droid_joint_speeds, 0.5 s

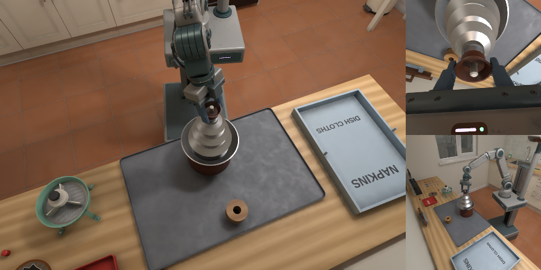R joints 17 20 17 96 8 53 -53, 599 20 308, 20 21 -96, -74 67 -1, 56. Torso joints 523. Camera 1014 -48 929, -48 5 -88, 9 100 0

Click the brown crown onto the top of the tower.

[0.00, -0.02, 0.00, -0.03, -0.01, 0.04, 0.01, 0.25, 0.001]
